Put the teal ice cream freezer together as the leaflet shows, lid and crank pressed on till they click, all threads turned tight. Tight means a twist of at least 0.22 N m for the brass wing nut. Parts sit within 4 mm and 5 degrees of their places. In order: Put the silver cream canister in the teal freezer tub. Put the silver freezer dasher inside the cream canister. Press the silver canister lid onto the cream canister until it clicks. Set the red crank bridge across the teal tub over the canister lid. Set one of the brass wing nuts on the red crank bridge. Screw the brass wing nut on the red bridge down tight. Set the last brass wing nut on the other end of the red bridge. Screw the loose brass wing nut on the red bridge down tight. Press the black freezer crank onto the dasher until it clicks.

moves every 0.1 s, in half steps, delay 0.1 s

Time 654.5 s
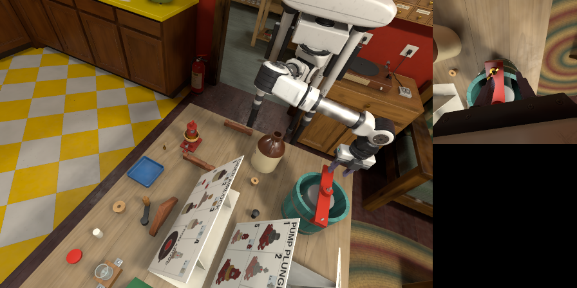C550 R636660359500600500597500477046e557595405

R512500548500486500500
R517500551501486501500
R524500538500486500500
R533500515501486499500
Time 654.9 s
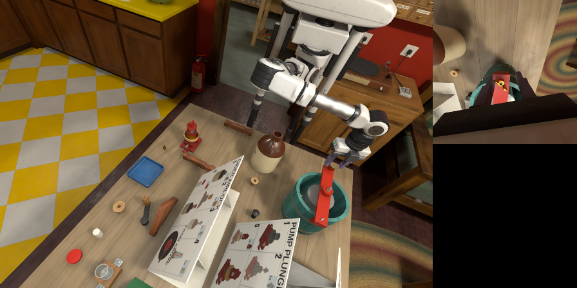C550 R638660368499600500599500487046e557595406

R540502497501486499500
R539502485500486500500
R527500476500486500500
R507500467500486500500
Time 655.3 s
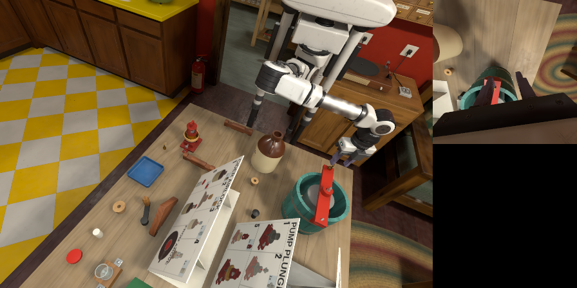C550 R646660367500600500600500498046e562595401

R495500459500486500500
R491500455500486500500e504520490
R484500465500486500500e497516497
R472502483500486500500
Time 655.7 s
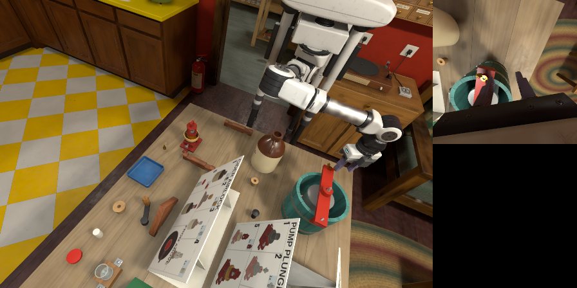C550 R644660359500600501600500508046e563598399

R460500503499486499500
R458500515499486499500
R468500524499486501500
R485500536499486501500
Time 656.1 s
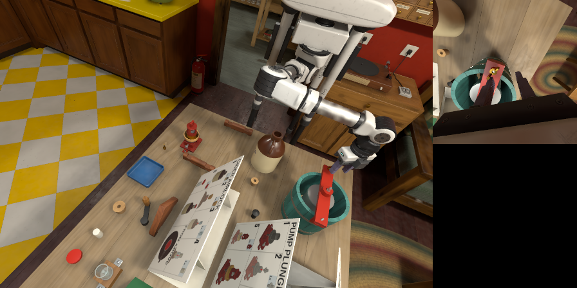C550 R638660360501600500599499517046e557599404

R493500547501486501500
R498500554501486501500
R507500544500486500500
R523500528500486500500
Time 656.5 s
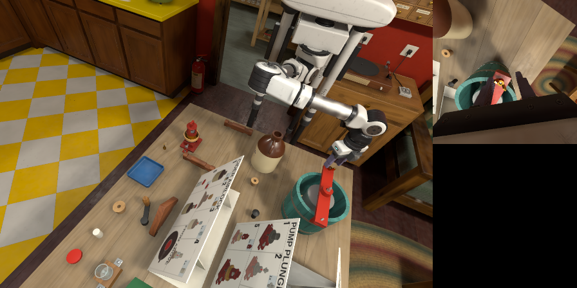C550 R636660369500600500596501526046e554598407

R538500512501486499500
R544500501501486499500
R532500487500486500500
R517502474500486500500
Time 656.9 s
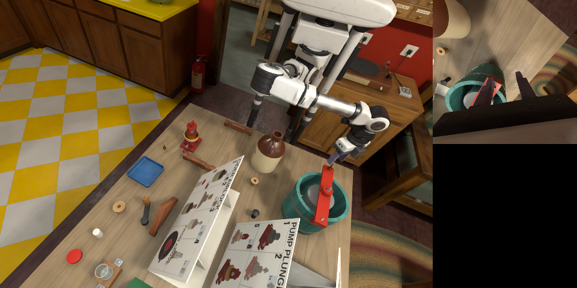C550 R644660371500600500593500536046e559598403

R512502462500486500500
R511502455500486500500
R498500459500486500500
R479500473500486500500
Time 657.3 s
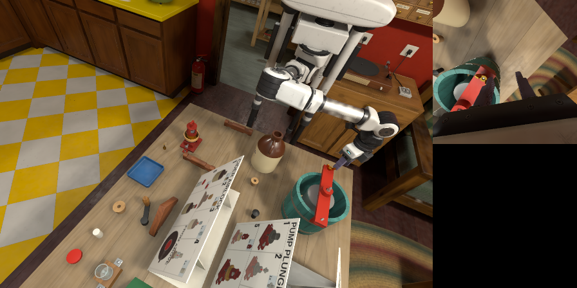C550 R646660364500600500589500545046e563600399

R462500488499486499500
R455500498499486499500
R461500512500486500500
R472500529500486500500
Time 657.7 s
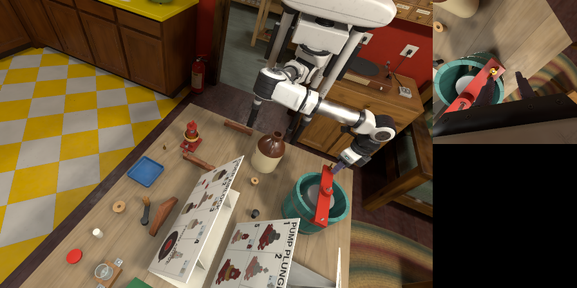C550 R639660362501600500585500553046e557601404

R476500541499486501500
R478500548499486501500
R491500544501486501500
R512500534503488500500
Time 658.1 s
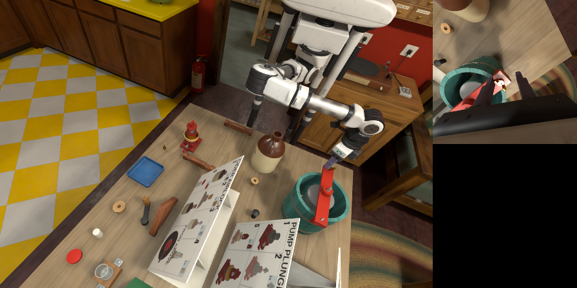C550 R634660370500600499579501561046e552601409

R530500524501488499500
R540500517500486500500
R535500501500486500500
R528500483500486500500
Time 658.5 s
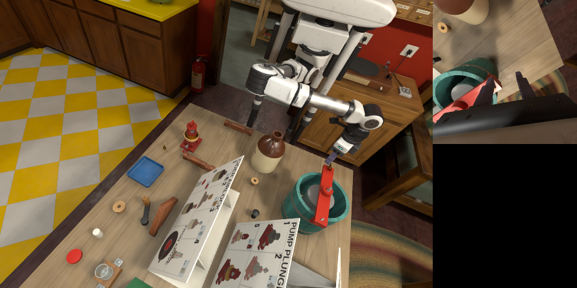C550 R640660374500600500573500569046e556600405

R525502469500486500500
R527502462500486500500e531498474
R514502463500486500500e517496486
R491500469500486500500
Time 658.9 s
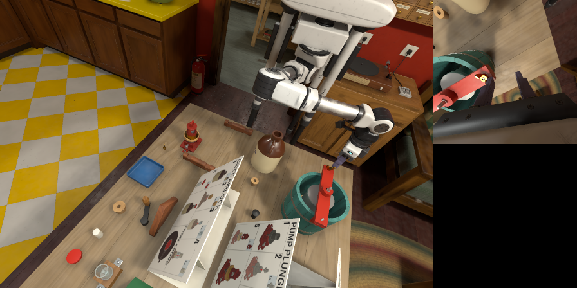C550 R645661368499600500566500575046e561600401

R469500475499486499500
R459500479499486499500
R460500495499486499500
R468500510500486500492
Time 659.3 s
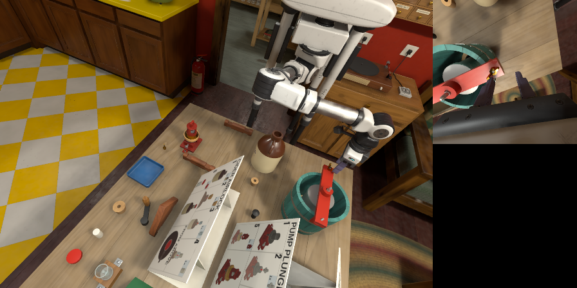C550 R639661364500600500558500581046e556602404

R475506506
R482512493
R490512490
hold
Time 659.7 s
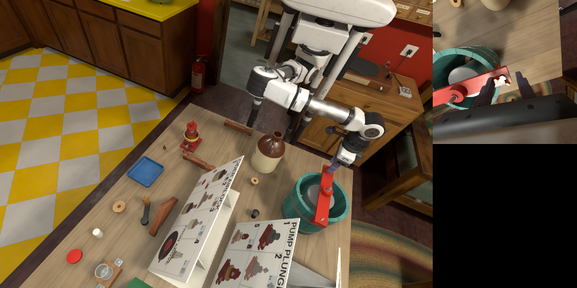C550 R634662364500600500554500584038e554603406

hold
hold
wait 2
R500500500500498500462
hold
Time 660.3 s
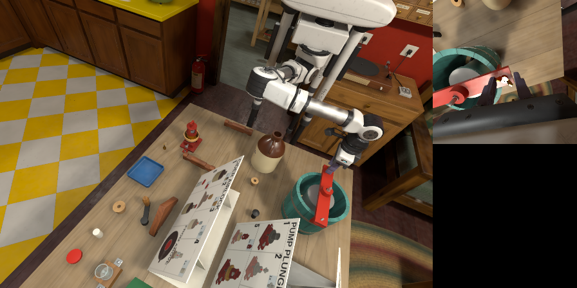C550 R634662364500600500554500584038e554603406

R500500500500500500500
hold
hold
hold
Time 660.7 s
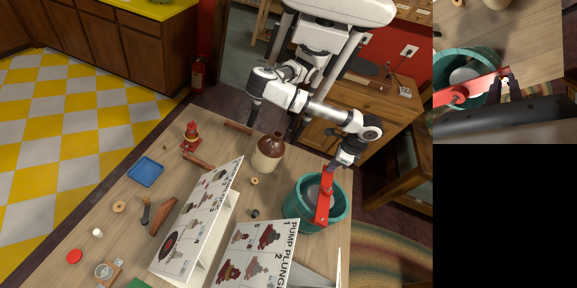C550 R634662363500600500554500584013e554603406

hold
hold
R501500501500522500500
R501500501500564500500
R501500501500598500500
